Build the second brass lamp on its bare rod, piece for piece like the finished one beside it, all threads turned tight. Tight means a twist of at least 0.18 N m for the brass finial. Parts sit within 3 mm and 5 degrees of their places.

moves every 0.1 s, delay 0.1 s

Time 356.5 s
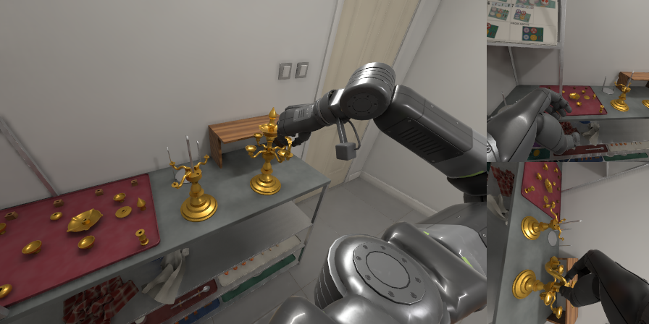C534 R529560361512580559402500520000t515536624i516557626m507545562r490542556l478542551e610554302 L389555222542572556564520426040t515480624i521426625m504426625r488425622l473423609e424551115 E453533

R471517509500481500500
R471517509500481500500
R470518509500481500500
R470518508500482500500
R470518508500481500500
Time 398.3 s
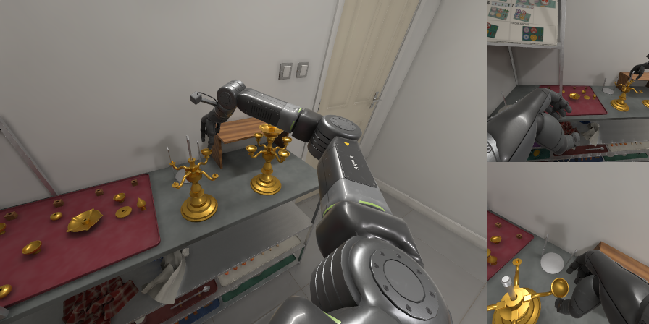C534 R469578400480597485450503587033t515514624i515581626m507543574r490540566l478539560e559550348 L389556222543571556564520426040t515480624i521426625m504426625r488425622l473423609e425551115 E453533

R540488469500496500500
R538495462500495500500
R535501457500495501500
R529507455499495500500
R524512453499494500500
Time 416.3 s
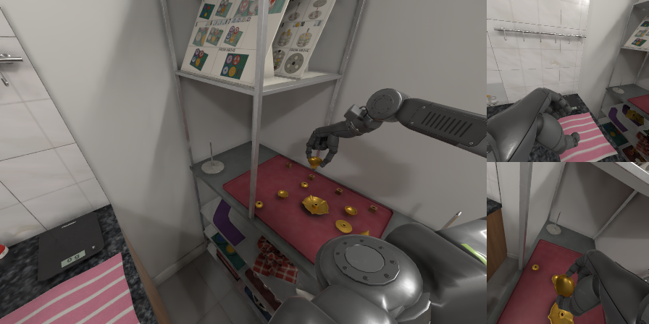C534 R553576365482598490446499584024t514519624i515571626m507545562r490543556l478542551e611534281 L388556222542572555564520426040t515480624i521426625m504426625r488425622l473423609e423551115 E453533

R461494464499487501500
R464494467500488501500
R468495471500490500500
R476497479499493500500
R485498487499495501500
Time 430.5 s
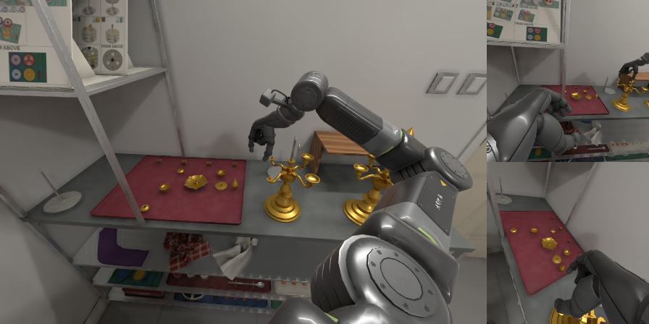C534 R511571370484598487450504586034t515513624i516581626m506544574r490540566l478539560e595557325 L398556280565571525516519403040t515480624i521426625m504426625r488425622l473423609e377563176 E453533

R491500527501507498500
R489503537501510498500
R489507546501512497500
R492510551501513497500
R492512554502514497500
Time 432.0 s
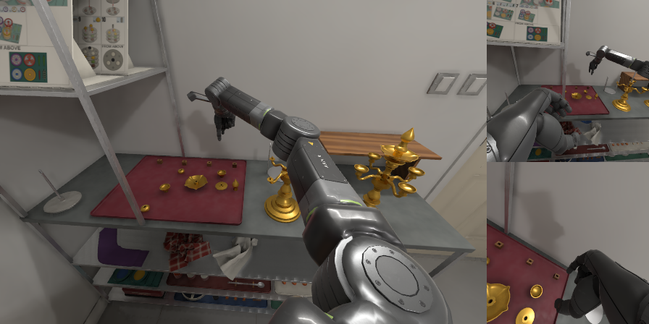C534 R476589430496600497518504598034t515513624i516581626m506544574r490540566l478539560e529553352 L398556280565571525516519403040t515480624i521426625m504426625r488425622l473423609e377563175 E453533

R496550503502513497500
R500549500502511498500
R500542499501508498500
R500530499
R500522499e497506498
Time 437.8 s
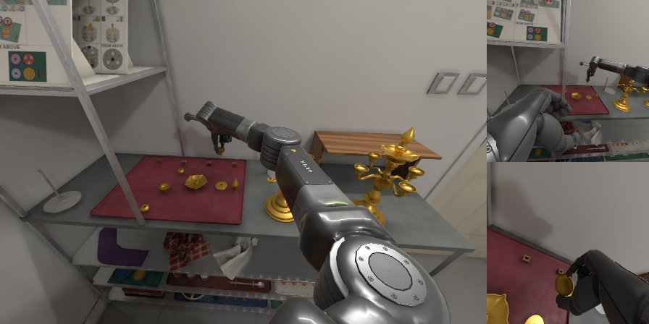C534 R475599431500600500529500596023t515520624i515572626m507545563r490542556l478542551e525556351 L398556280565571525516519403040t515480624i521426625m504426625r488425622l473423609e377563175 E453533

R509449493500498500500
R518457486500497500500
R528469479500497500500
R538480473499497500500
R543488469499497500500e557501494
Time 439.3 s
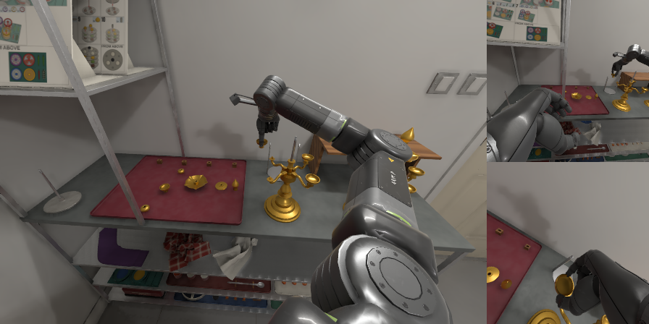C534 R523580402500600500517500598023t515520624i515572626m507545563r490542556l478542551e582556336 L398556280565571525516519403040t515480624i521426625m504426625r488425622l473423609e377563175 E453533

R525513489
R512513494
R503509498
R500503499500500499500
hold
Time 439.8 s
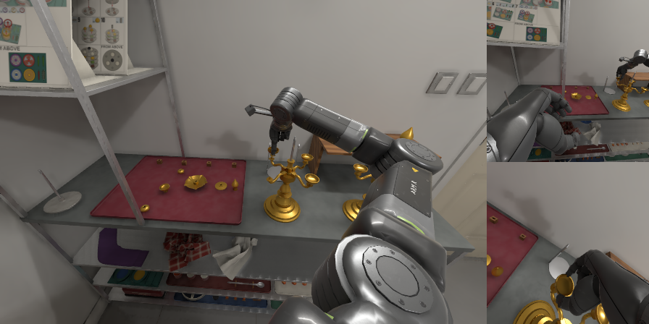C534 R530586399500600499516501599023t515520624i515572626m507545563r490542556l478542551e589557331 L398556280565571525516519403040t515480624i521426625m504426625r488425622l473423609e376563176 E453533

hold
hold
hold
R498498499
hold
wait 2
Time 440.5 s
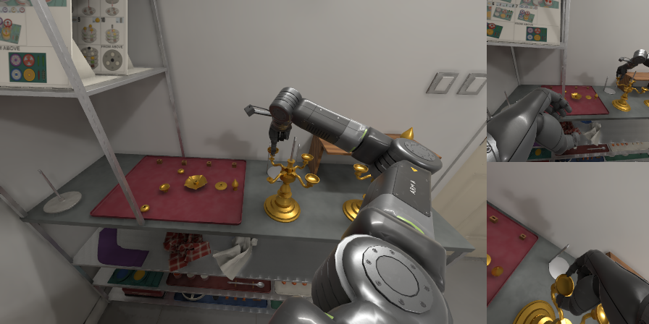C534 R530586399500600499516501599023t515520624i515572626m507545563r490542556l478542551e589557331 L398556280565571525516519403040t515480624i521426625m504426625r488425622l473423609e376563176 E453533

R499499499
R499500500
R498501500499500499500
R498502500498500498500
R498503500498500498500
R499505499
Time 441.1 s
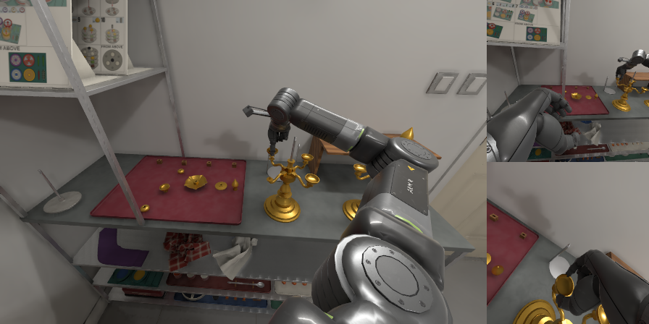C534 R529587400502600497516502599023t515520624i515572626m507545563r490542556l478542551e587557332 L398556280565571525516519403040t515480624i521426625m504426625r488425622l473423609e376563176 E453533

R500505499
R500504499
R500502498
hold
hold
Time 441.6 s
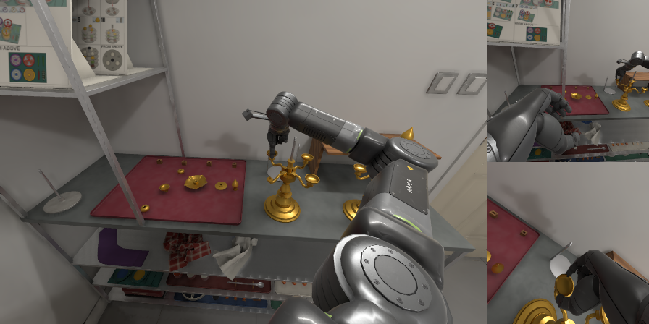C534 R529589400503600497516503599023t515520624i515572626m507545563r490542556l478542551e588557332 L398556280565571525516519403040t515480624i521426625m504426625r488425622l473423609e376563176 E453533

hold
Rt501506499i501494499
Rt500501500i500499500
Rt500499500i500501500
Rt500498500i500502500
Rt500498500i500502500
Rt500497500i500502500
Rt500494500i500506500m500499504r500500503l501498502
Rt500496500m500499506r500499504l500499503
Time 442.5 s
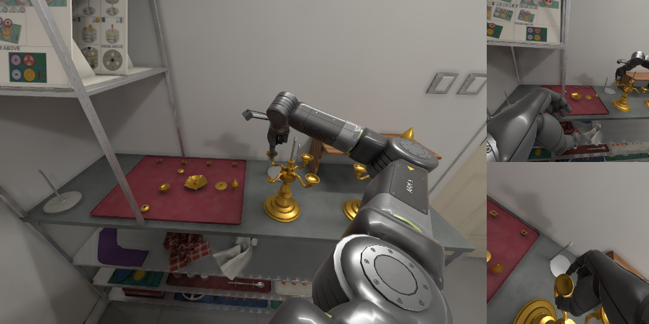C534 R529589400503600497516503599029t515516625i515576626m507545563r490542556l478542551e588557332 L398556280565571525516519403040t515480624i521426625m504426625r488425622l473423609e376563176 E453533

Rm500500506r500498507l501498505
Rm500500506l500499503
Rm500500506r500500504
Rr500500502l500500502
Rr500500502
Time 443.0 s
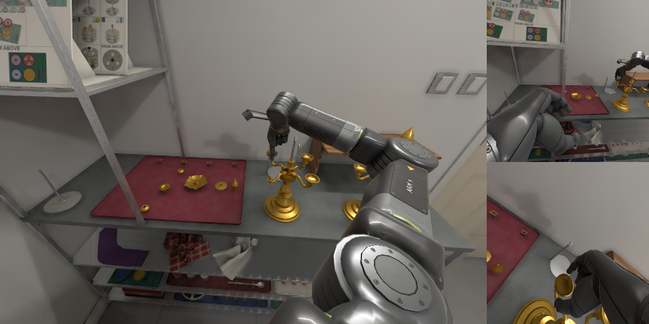C534 R529589400503600497516503599034t515513625i515581626m507544573r490541564l478540556e588557332 L398556280565571525516519403040t515480624i521426625m504426625r488425622l473423609e376563176 E453533

hold
Rr500500502l501500502
R499496499
R499490499
R498481499l500499501
R497473498500499501500t500505499i501495499r500500499l500499500
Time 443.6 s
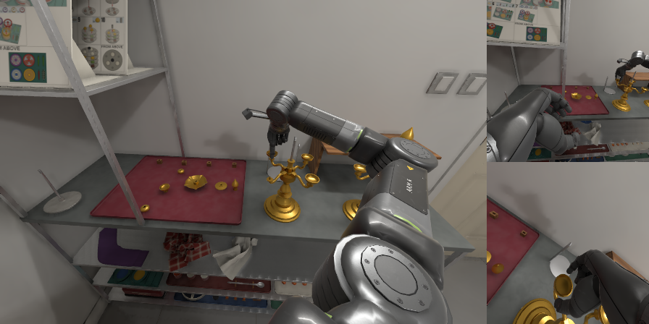C534 R529587400503600497516503599034t515513625i515581626m507544574r490541566l479540559e587557333 L398556280565571525516519403040t515480624i521426625m504426625r488425622l473423609e376563176 E453533

R489470496500498502500t500502500i500498500
R478472492499495503500t500502500i500498500
R467480485498493505500t500506500i500494500m500500499r500500499l501501499
R460488478498491506500t500501500i500498500m499500500r500500501l501500500
R458499472498490507500m500500501r500500501
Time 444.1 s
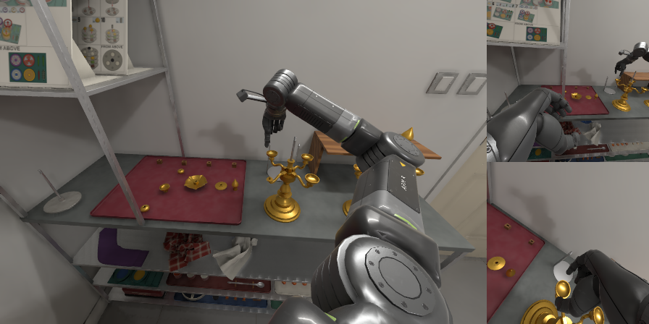C534 R518574395497600495508505600026t516518624i515575626m507544574r490541565l479539559e581555337 L398556280565571525516519403040t515480624i521426625m504426625r488425622l473423609e376563176 E453533

R460508469498490507500l500500501
R461513471498490507500i500501500
R460515476498490508500e493499504
R457512487498490508500e488497507 Le500499499
R453507499497490508500
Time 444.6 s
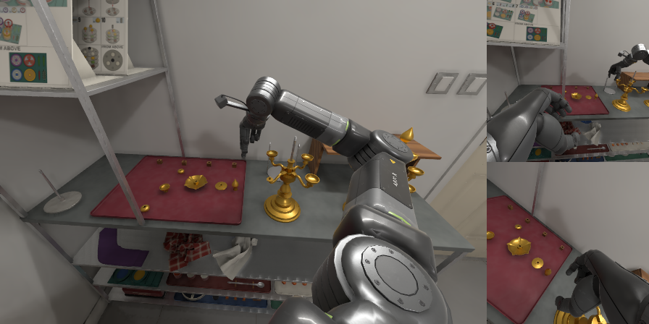C534 R496580382485598490488508599028t515517624i515576626m507544575r490541566l479539560e577555340 L398556280565571525516520403040t515480624i521426625m504426625r488425622l473423609e376563176 E453533

R450502509498490507500
R449499513498490507500
R449499514498491508500
R450499514498491508500
R450499514499491507500
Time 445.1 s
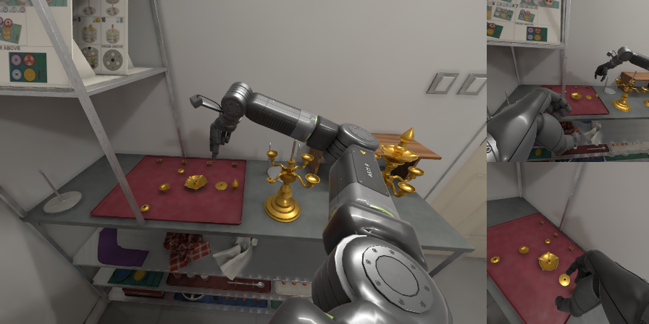C534 R469581387475595482470510595028t515517624i515576626m507544575r490541566l479539560e559555348 L398556280565571525516519403040t515480624i521426625m504426625r488425622l473423609e377563175 E453533

R449500514499490508500e460500510
R450503513499490508500e462502507
R451508513499491508500e461506505
R453515511499491508500e459510504
R455521509499490508500e461514501
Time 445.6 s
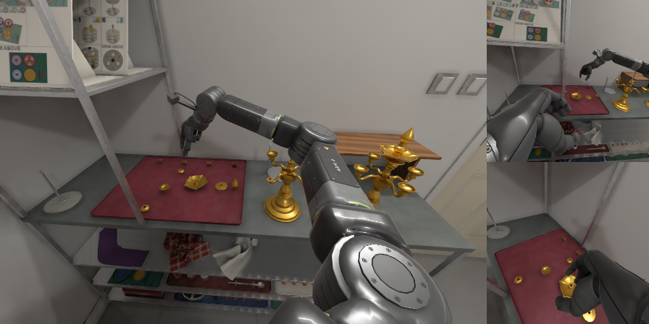C534 R442584394467590473452508587028t515517624i515576626m507544575r490541566l479539560e538557352 L398556280565571525516519403040t515480624i521426625m504426625r488425622l473423609e377563175 E453533

R458529507499490508500e461518499
R461535505498490508500
R464537504498491508500
R465539502499491508500
R470537496500493506500
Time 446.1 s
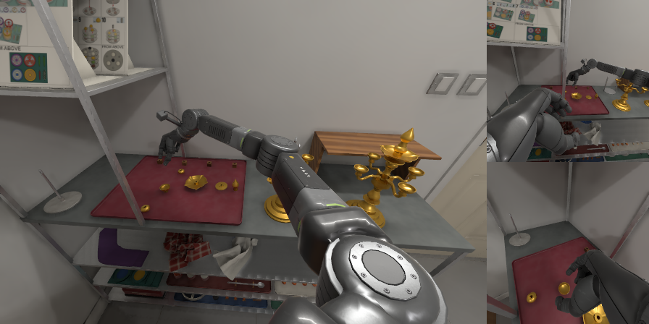C534 R420601397460584463436503576028t515517624i515576626m507544575r490541566l479539560e516568349 L398556280565571525516519403040t515480624i521426625m504426625r488425622l473423609e377563175 E453533

R477534488500495504500
R485524486
R492516487
R494514484
R492519478
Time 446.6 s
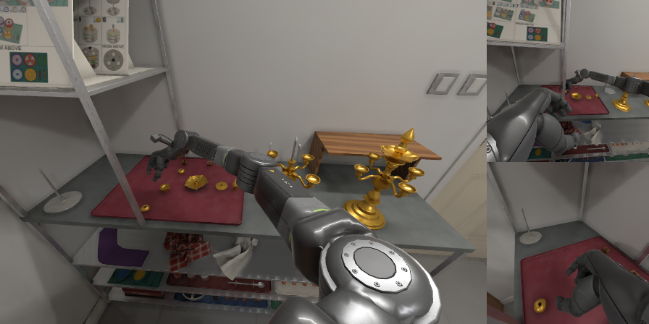C534 R410615391459582460431500572028t515517624i515576626m507544575r490541566l479539560e511576346 L398556280565571525516520403040t515480624i521426625m504426625r488425622l473423609e377563175 E453533

R488524473e502511498
R486526471e500511497
R488522474e498510497
R493515481e498508497
R497507489e498504498
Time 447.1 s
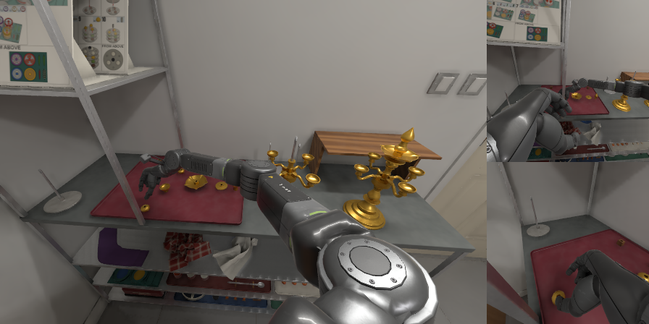C534 R404627378459582461431500572028t515517624i515576626m507544575r490541566l479539560e511581345 L398556280565571525516519403040t515480624i521426625m504426625r488425622l473423609e377563175 E453533

R499503495e498502499
Re498501499
hold
hold
R502505499
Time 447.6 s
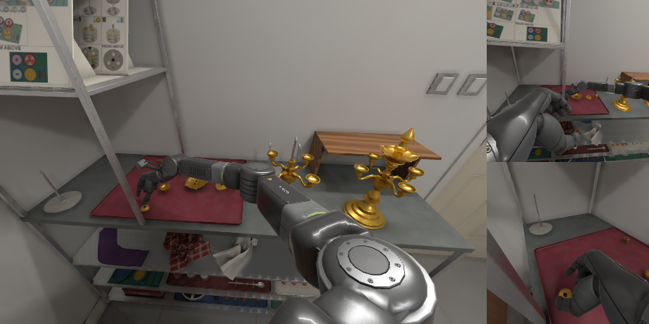C534 R403629377459582461431500572028t515517624i515576626m507544575r490541566l479539560e511581345 L398556280565571525516520403040t515480624i521426625m504426625r488425622l473423609e377563175 E453533

R502511499
R502519499
R502524499
R501524499
R501519499
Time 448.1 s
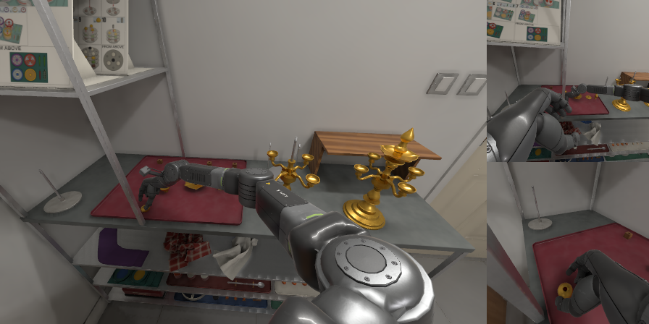C534 R403638376459582461431500572028t515517624i515576626m507544575r490541566l479539560e509587342 L398556280565571525516519403040t515480624i521426625m504426625r488425622l473423609e377563175 E453533

R501510499
hold
hold
Rt500503500i500496500
Rt500505500i500494500
Rt500505500i500494500
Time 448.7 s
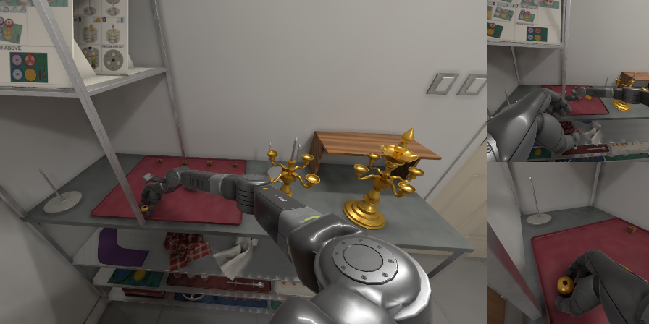C534 R403642376459582461431500572026t515518624i515574626m507544575r490541566l479539560e508588342 L398556280565571525516520403040t515480624i521426625m504426625r488425622l473423609e377563175 E453533

Rt500505500i500494500
Rt500504500i500494500
Rt500504500i500498500
Rt500501500i500496499
Rt500505499i501492498m500500498r500500498l500500499
Rt500510498i501488497m500500497r500500497l500500497
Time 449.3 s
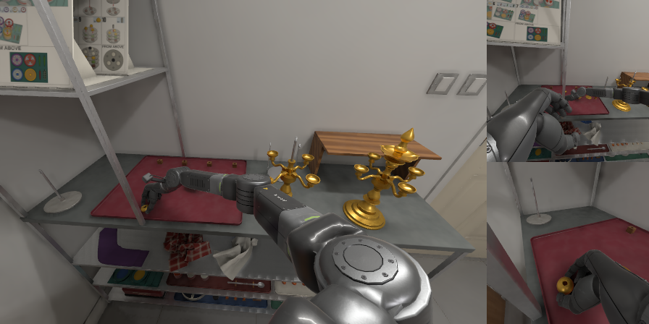C534 R403642376459582461431500572019t515522625i515568626m507544575r490541566l479539560e508588342 L398556280565571525516520403040t515480624i521426625m504426625r488425622l473423609e377563175 E453533

Rt500512497i501488497m500500497l501500497
Rt501513497i502488497m500500497r500500497
Ri502488497m500500497r500500497l501501498
Rm500500497l501501498
Rt501512498m500500497r500500497l500500498
